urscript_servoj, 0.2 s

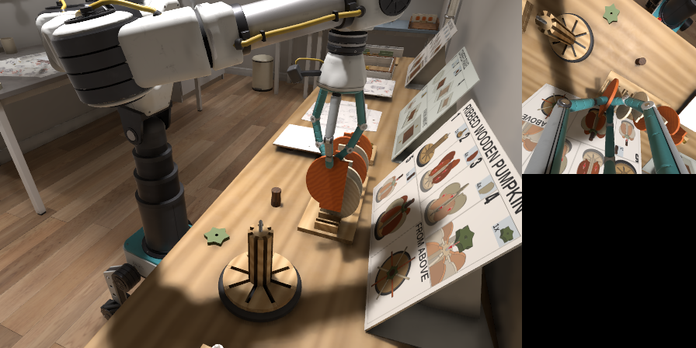R joints 101 33 -82 79 -88 101 129, 610 -117 979, 0 0 -100, -11 99 0, 0, tips 0 -8 198, 3 4 199, -4 4 198. Torso joints 280. Camera 757 -675 1303, -40 75 -53, 88 48 1
servoj([1.7595, 0.5813, -1.4363, 1.3701, -1.5362, 1.7640, 2.2536])
rq_move(255)
set_thumb([0.000, -0.008, 0.198])
set_index([0.003, 0.004, 0.199])
set_middle([-0.004, 0.004, 0.198])
set_torso([0.280])

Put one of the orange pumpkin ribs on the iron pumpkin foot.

servoj([1.8885, 0.5552, -1.4627, 1.2989, -1.4482, 1.8360, 2.2272])
rq_move(176)
set_thumb([0.000, 0.024, 0.184])
set_index([-0.033, -0.019, 0.175])
set_middle([0.034, -0.019, 0.175])
set_torso([0.282])
